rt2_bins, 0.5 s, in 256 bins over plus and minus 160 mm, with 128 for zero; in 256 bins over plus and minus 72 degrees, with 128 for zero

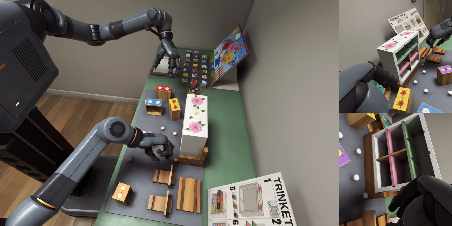R 517 -97 145, 32 -38 -87, 81 58 5, 19, tips 16 29 124, 25 65 125, 6 64 125, -13 40 67. L 501 304 240, -27 -32 -91, -75 66 0, 96, tips 17 11 122, 28 -100 125, 6 -106 125, -13 -40 67. Base. Camera 547 -357 719, -1 64 -77, 100 4 2

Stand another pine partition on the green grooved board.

0 142 63 108 133 135 73 204 128 128 128 128 128 128 128 128 128 128 128 128 128 128 128 128 128 128 0 128 128 128 128 128 128 128 128 128 128 128 128 128 128 128
